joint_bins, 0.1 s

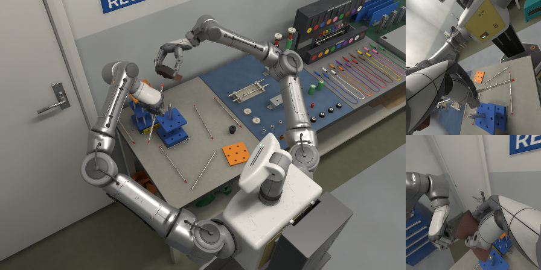R joints 96 60 -54 87 127 -61 42, 658 -61 410, -38 67 -64, 87 49 0, 37, tips 13 19 135, 25 73 136, 7 71 136, -11 71 132. L joints 100 45 -58 78 141 -97 -86, 599 39 302, 13 -24 -96, 86 50 0, 0, tips 18 -43 123, 19 -59 124, 7 -48 69, -11 -46 61. Torso joints 568. Base. Camera -240 538 1362, 47 -42 -78, -65 -76 1

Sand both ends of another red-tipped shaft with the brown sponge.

131 129 122 133 126 133 131 53 128 128 128 128 128 128 128 128 128 128 128 128 128 128 128 128 128 128 128 0 128 128 128 128 128 128 128 128 128 128 128 128 128 128 128 128
